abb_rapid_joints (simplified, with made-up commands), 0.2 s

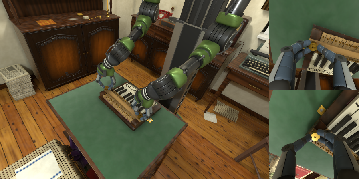R joints -19 4 71 -41 -62 -101, 501 -145 854, 1 0 -100, -71 70 -1, 14, tips 0 -15 144, 12 15 146, -12 17 146. L joints -3 7 68 43 -69 91, 501 125 854, 1 -1 -100, 20 -98 1, 15, tips 0 16 144, 12 -17 146, -12 -16 146. Torso joints 828. Base. Camera 869 364 1397, -58 -47 -66, -70 71 11
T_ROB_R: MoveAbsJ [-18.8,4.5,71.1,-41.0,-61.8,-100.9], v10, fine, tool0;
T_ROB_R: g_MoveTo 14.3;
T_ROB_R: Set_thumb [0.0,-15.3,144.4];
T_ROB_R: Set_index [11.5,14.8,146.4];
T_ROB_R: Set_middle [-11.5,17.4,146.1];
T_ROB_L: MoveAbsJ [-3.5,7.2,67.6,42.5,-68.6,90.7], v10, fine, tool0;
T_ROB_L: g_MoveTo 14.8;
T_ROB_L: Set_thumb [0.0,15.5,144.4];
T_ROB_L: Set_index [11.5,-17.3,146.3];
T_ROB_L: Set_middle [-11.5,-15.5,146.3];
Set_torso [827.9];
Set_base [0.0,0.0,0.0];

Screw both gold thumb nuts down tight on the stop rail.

T_ROB_R: MoveAbsJ [-19.8,11.7,62.0,-40.3,-83.2,-73.2], v200, fine, tool0;
T_ROB_R: g_MoveTo 0.2;
T_ROB_R: Set_thumb [0.0,-1.2,138.0];
T_ROB_R: Set_index [11.5,0.9,140.7];
T_ROB_R: Set_middle [-11.5,3.5,141.3];
T_ROB_L: MoveAbsJ [-3.7,14.7,57.7,38.1,-88.2,64.0], v200, fine, tool0;
T_ROB_L: g_MoveTo 0.0;
T_ROB_L: Set_thumb [0.0,1.8,138.2];
T_ROB_L: Set_index [11.5,-3.2,141.8];
T_ROB_L: Set_middle [-11.5,-3.1,141.8];
Set_base [0.0,0.1,0.0];
